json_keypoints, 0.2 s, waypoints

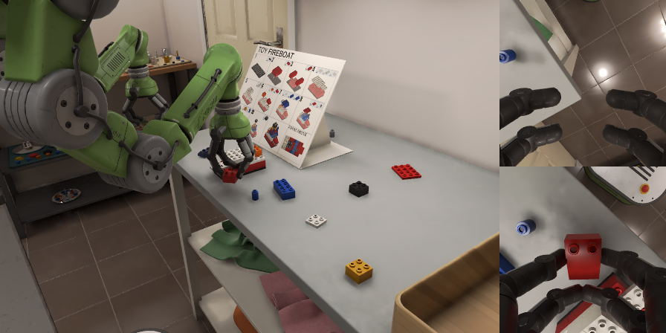R 402 -66 52, 1 1 -100, -56 83 0, 25, tips 19 -19 146, 18 22 147, -18 5 140, -18 -6 141. L 379 360 76, 0 0 -100, -76 65 0, 37, tips 18 26 130, 18 -26 131, -18 -26 130, -18 26 131. Base. Camera -69 -765 469, 54 72 -44, 78 -62 -7
{"right": {"points": [401.1, -66.9, 172.3, 414.6, -84.9, 52.3, 389.5, -47.6, 52.3], "thumb": [18.5, -19.4, 146.4], "index": [18.4, 21.6, 146.8], "middle": [-18.4, 4.6, 140.4], "ring": [-18.4, -5.7, 140.9]}, "left": {"points": [379.1, 360.1, 195.7, 357.5, 378.5, 75.7, 400.5, 341.3, 75.7], "thumb": [18.3, 26.5, 130.4], "index": [18.4, -26.4, 130.7], "middle": [-18.4, -26.2, 130.3], "ring": [-18.4, 26.4, 130.7]}, "base": [0.0, 0.0, 0.000]}

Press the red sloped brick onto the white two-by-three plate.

{"right": {"points": [401.4, -67.0, 176.6, 410.3, -79.0, 56.6, 393.6, -54.1, 56.7], "thumb": [18.5, 6.5, 134.2], "index": [18.4, -17.3, 127.6], "middle": [-18.4, -13.6, 129.6], "ring": [-18.4, 12.6, 130.2]}, "left": {"points": [379.3, 360.1, 195.7, 357.9, 378.3, 75.7, 400.6, 341.4, 75.7], "thumb": [18.3, 26.4, 130.4], "index": [18.4, -25.4, 130.0], "middle": [-18.4, -26.1, 130.4], "ring": [-18.4, 26.7, 129.9]}, "base": [0.0, 0.2, 0.000]}
